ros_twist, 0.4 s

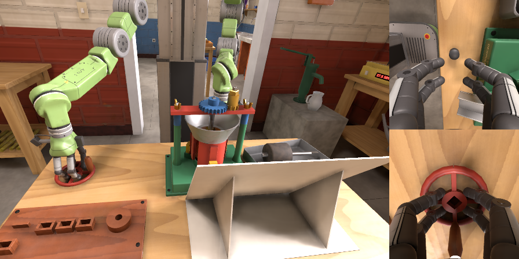R 502 -400 15, 0 0 -100, -100 0 0, 29, tips 19 -22 146, 18 23 146, -18 23 146, -18 -22 147. L 362 116 68, 0 0 -100, 100 1 0, 32, tips 19 24 146, 18 -24 147, -18 -24 147, -18 24 146. Base. Camera 1051 -90 490, -85 14 -50, 13 99 5

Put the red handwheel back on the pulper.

right_twist: {linear: {x: 0.000, y: 0.000, z: 0.000}, angular: {x: 0.00, y: 0.00, z: 0.00}}
right_gripper: {position: 0.006}
right_thumb: {thumb_x: 0.000, thumb_y: 0.038, thumb_z: -0.014}
right_index: {index_x: 0.000, index_y: -0.055, index_z: -0.022}
right_middle: {middle_x: 0.000, middle_y: -0.055, middle_z: -0.022}
right_ring: {ring_x: 0.000, ring_y: 0.054, ring_z: -0.024}
left_twist: {linear: {x: 0.000, y: 0.000, z: 0.000}, angular: {x: 0.00, y: 0.00, z: 0.00}}
left_gripper: {position: 0.032}
left_thumb: {thumb_x: 0.000, thumb_y: 0.000, thumb_z: 0.000}
left_index: {index_x: 0.000, index_y: 0.000, index_z: 0.000}
left_middle: {middle_x: 0.000, middle_y: 0.000, middle_z: 0.000}
left_ring: {ring_x: 0.000, ring_y: 0.000, ring_z: 0.000}
cmd_vel: {linear: {x: 0.000, y: 0.000}, angular: {z: 0.000}}
